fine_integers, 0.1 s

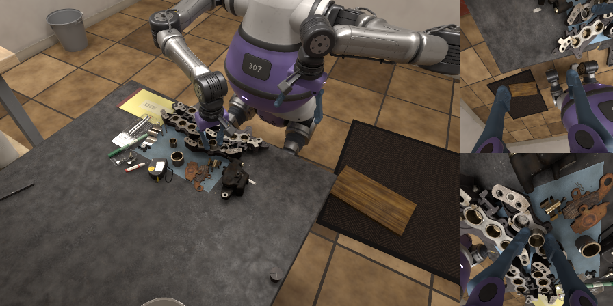R 535 61 47, 0 0 -100, 84 -54 0, 25. L 423 266 199, 0 0 -100, 0 -100 0, 100. Camera 1040 436 740, -55 -34 -76, -54 84 2
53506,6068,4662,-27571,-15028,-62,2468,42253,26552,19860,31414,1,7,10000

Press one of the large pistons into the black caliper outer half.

53508,6073,4662,-27572,-15027,-62,3968,42265,26549,19855,31415,1,3,10000
